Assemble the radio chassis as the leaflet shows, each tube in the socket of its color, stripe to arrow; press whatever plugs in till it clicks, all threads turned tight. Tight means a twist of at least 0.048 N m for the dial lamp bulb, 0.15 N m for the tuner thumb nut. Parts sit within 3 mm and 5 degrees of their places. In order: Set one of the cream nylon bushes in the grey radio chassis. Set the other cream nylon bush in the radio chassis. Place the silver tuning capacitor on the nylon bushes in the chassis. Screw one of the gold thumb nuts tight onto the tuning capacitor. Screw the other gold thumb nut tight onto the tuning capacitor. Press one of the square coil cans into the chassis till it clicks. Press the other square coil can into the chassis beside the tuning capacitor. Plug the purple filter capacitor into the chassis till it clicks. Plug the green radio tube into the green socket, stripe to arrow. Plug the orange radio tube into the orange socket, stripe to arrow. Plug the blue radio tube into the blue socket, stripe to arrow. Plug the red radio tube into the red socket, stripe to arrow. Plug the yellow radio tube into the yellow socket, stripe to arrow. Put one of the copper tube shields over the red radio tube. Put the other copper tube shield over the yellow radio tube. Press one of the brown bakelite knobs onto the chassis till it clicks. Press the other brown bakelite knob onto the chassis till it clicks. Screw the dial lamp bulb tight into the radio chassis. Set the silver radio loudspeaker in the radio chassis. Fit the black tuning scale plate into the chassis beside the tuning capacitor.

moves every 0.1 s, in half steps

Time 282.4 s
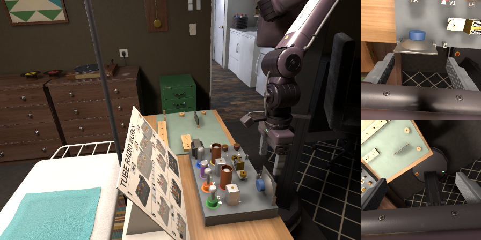C527 R516509559500600500538500593110e585446594 L558609386500600500493500600076e601488421

L476480583500520500460
L466498610500528500460
L462510623500534500464
L463516624502536499500
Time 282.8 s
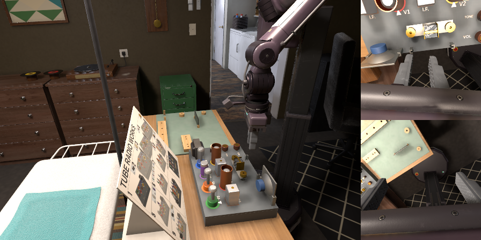C527 R515509559500600500538500593110e585446594 L550609410500600500515500599019e602485422

L463518624502540499500
L463520624500542500500e458524486
L463518624501544502500
L462518623501544502500
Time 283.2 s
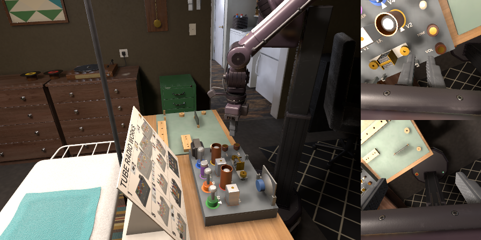C527 R515509559500600500538500593110e585446594 L541613438500600500546500589018e592489420

L465518623500546500500
L463518624500546500500
L462518623500546500500
L462518623500546500500
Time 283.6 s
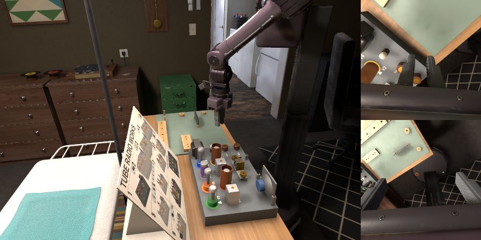C527 R515509559500600500538500593110e585446594 L534617462500600500571500570018e572499420

L462518623500546500500
L463518624500544500500
L463518624501542502500
L463518624501540502500e397560573
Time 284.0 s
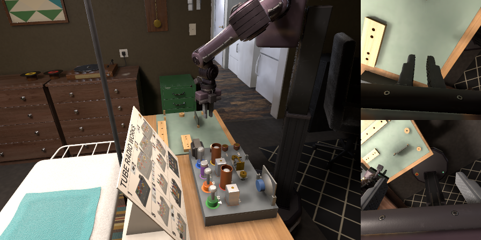C527 R515509559500600500538500593110e585446594 L524622492500600500592500539018e548514429

L463516624500538500500e401554588
L462516623500536500500e410548598
L468522614500530500500e428542595
L475526596500522500500e447534587
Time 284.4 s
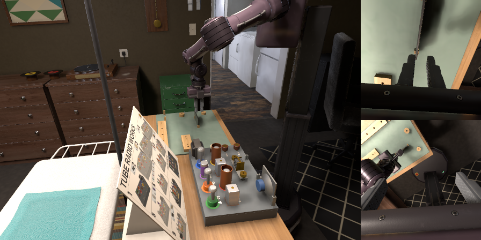C527 R515510559500600500538500593110e585446594 L515627518500600500599500515018e528525450

L485528562501512502500
L494530529501506502500
L500520507
hold
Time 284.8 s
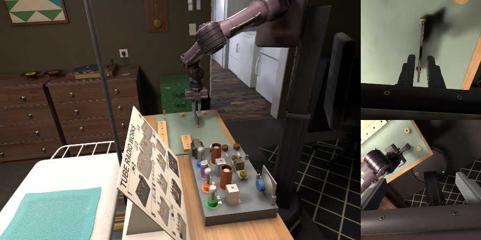C527 R515509559500600500538500593110e585445594 L513632524500600500599500510018e524529459

hold
hold
L502512503
L502526503
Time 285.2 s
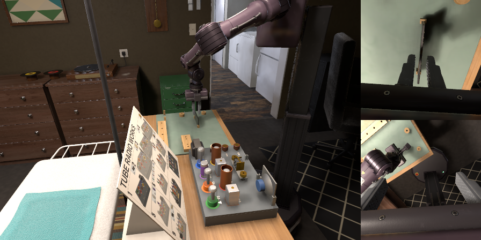C527 R515509559500600500538500593110e585446594 L513635524500600500599500511018e524530459

L503530500
L501524502
L503520500
L503514500500500500482
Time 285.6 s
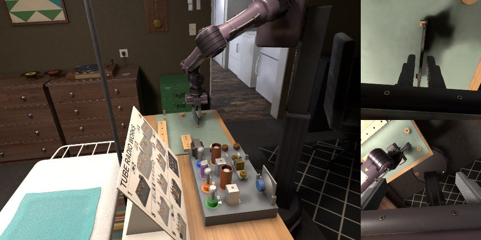C527 R515509559500600500538500593110e585446594 L513640524500600500599500511018e525533461

L503506500
hold
hold
hold
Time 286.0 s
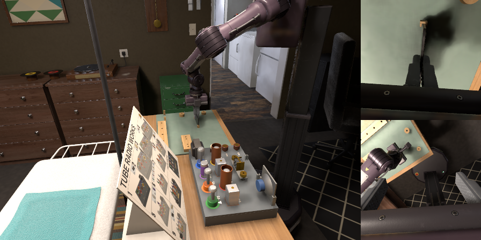C527 R515509559500600500538500593110e585446594 L513641524500600500599500511003e525533461

hold
L503494500
L503476500
L503452500
L506428491
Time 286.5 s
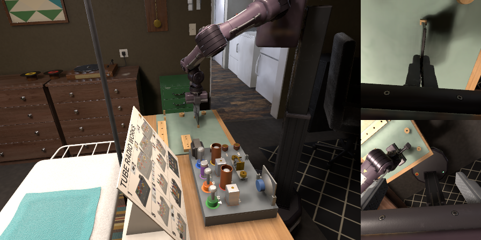C527 R515509559500600500538500593110e585446594 L513636524500600500599500511003e525531459

L511412477
L523420449
L535440421
L542464401
